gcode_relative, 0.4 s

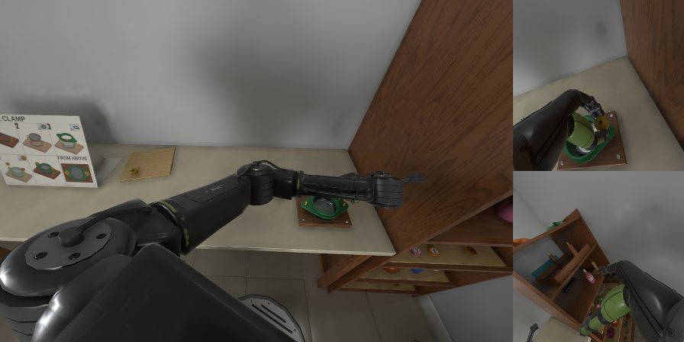R 208 -455 430, 80 47 -37, 53 -85 6, 96, tips 15 -12 123, 21 106 124, 4 106 125, -13 107 122, -28 104 102. L 556 -77 112, 17 -17 -97, -75 -66 -1, 24, tips 15 -28 124, 23 -67 125, 7 -67 125, -10 -42 56, -22 -42 51. Base. Head 29 47. Camera 90 36 619, 59 33 -73, 49 -87 0

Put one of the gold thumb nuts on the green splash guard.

T2 G91 G1 X-1.7 Y0.7 Z-0.1 A0.0 B0.0 C0.0 S8.7
